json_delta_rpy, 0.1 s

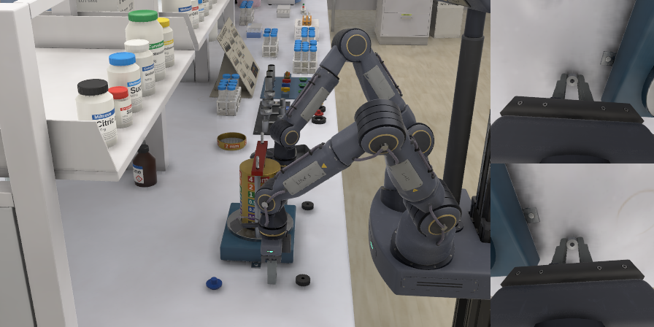R 429 -104 14, 0 0 -100, 0 -100 0, 21. L 440 278 15, 0 0 -100, 0 -100 0, 21. Base. Camera 366 1584 937, 10 -90 -43, -99 -10 -1

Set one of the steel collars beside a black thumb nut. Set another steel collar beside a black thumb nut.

{"right": {"grip": 0.36}, "left": {"grip": 0.36}}
